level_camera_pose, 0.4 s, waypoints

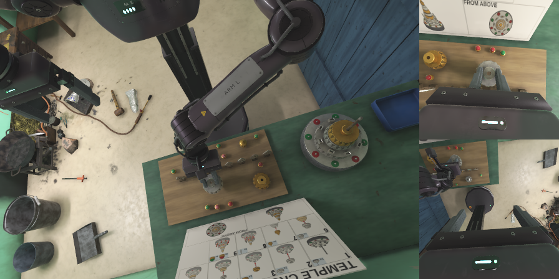R -360 322 197, 0 100 0, -97 0 -24, 110. L -130 688 84, 12 87 -48, -97 0 -23, 28. Base. Camera 778, -18 93 32, 98 19 0
R410581299500600500403500476110 L467672271512587452403500477028 B500500500

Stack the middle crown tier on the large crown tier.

L497650276512587452403500477000
